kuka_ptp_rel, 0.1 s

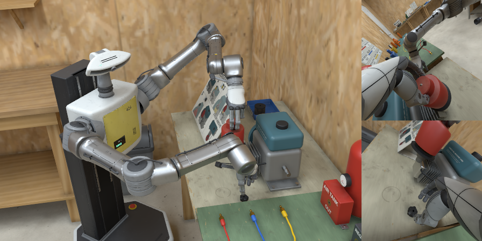R joints 86 34 -67 75 115 -68 -46, 696 13 70, 0 0 -100, -15 99 0, 43, tips 14 21 134, 25 80 135, 7 80 135, -11 44 72. L joints 119 75 -95 118 116 -48 9, 581 147 256, 0 0 -100, -57 82 0, 46, tips 13 -18 134, 26 -80 135, 7 -80 135, -11 -47 60. Torso joints 534. Base. Camera 1143 -1070 1045, -48 72 -50, 85 53 -5

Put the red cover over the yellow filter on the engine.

R: GRIP(43.6)
L: PTP_REL {A1 -0.18, A2 0.00, A3 -0.09, A4 0.20, A5 -0.31, A6 0.25, A7 0.15}
L: GRIP(31.1)
